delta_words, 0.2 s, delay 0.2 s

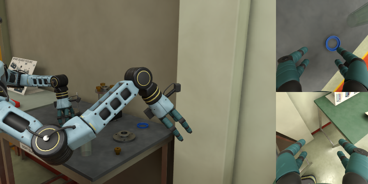R 129 350 824, 59 79 16, 27 0 -96, 84, tips 19 -50 131, 19 50 131, -19 50 131, -19 -50 131. L -364 526 1294, 16 97 -16, -3 -15 -99, 72, tips 19 45 131, 19 -44 131, -19 -44 131, -19 44 131. Base. Camera 617, 0 27 96, 100 0 0

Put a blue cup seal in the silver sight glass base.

R right 0 open 1t500500500i500500500m500501500r500500500 L left 2 down 29 near 39 tipnear 11 cw 7 tipright 15 open 2t500500500i500499500m500499500r500501500 B500500500
